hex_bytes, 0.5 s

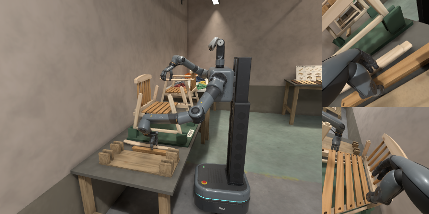R 53 243 1803, -9 99 -7, -83 -11 -55, 45, tips 16 16 124, 26 78 125, 6 77 124, -15 78 121. L -77 657 1272, 1 100 0, -32 1 -95, 44, tips 17 -17 123, 26 -77 124, 6 -78 124, -15 -78 121. Base. Camera 703, -1 27 96, 100 4 0

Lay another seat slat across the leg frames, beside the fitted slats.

8008008008008008008788008008008008008008008008008008008007EC7EE99D800800800892800800800800800800800800800800800800800800800
